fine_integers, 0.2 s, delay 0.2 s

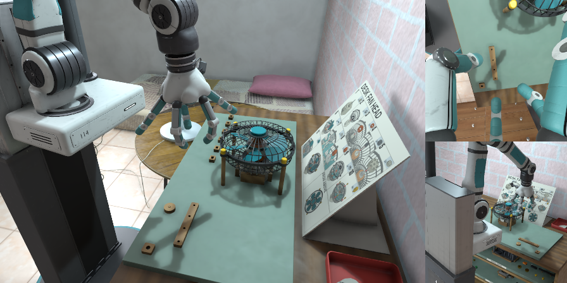R 449 0 240, 8 5 -100, 65 -76 1, 70, tips 0 -43 147, 113 -37 129, 25 35 146, -25 35 146, -112 -37 130. Base. Camera 731 -505 567, -35 78 -52, 91 41 0
44887,24,23998,-29252,-10856,-1375,6983,0,-4292,14676,11311,-3656,12898,2526,3477,14645,-2509,3475,14650,-11171,-3652,13020,0,0,0

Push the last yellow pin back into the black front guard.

42395,-5221,25798,-29376,-11131,-37,6972,0,-4304,14674,11231,-3632,12972,2534,3506,14638,-2517,3502,14644,-11310,-3703,12874,-1,3,3
